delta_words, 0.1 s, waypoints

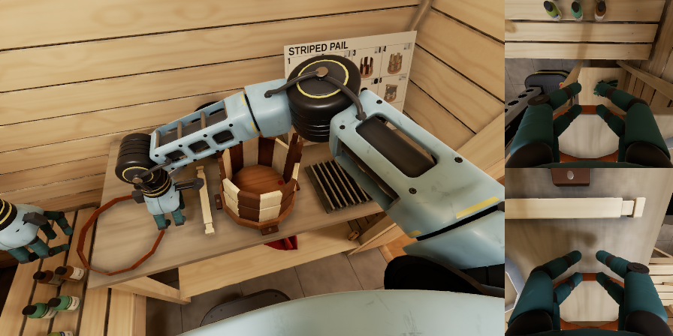R -196 506 220, -3 100 -1, 26 0 -97, 19, tips 18 -18 131, 19 18 131, -19 18 131, -19 -17 131. L -457 506 151, 3 100 0, -26 1 97, 20, tips 19 18 131, 19 -18 131, -19 -18 131, -19 18 131. Base. Head -15 54. Camera 1364, 0 81 58, 100 0 0

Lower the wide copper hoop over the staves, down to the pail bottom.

R left 10 down 20 near 6 open 1i500500500m500500500r500500500 L right 10 down 20 away 2 open 1t500499500i500500501m500500500r500500500 B500500500 E505499
